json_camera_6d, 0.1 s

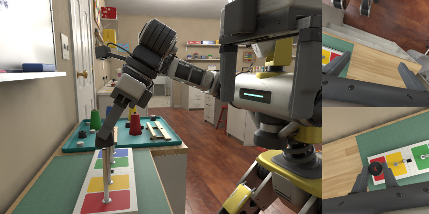R -113 46 415, -51 85 9, -11 -17 98, 31. L 122 -10 259, 0 98 18, 31 17 -94, 110. Base. Camera 304, 0 -98 -18
{"right": {"position": [-0.113, 0.046, 0.415], "rotation": [-0.851, -0.492, -0.183, -0.112, -0.172, 0.979], "gripper": 0.031}, "left": {"position": [0.122, -0.010, 0.259], "rotation": [0.951, -0.053, 0.304, 0.308, 0.169, -0.936], "gripper": 0.110}, "base": [0.000, 0.000, 0.000]}

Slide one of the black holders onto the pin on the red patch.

{"right": {"position": [-0.114, 0.053, 0.417], "rotation": [-0.851, -0.491, -0.184, -0.112, -0.173, 0.979], "gripper": 0.000}, "left": {"position": [0.122, -0.010, 0.259], "rotation": [0.951, -0.053, 0.304, 0.309, 0.169, -0.936], "gripper": 0.110}, "base": [0.000, 0.000, 0.000]}
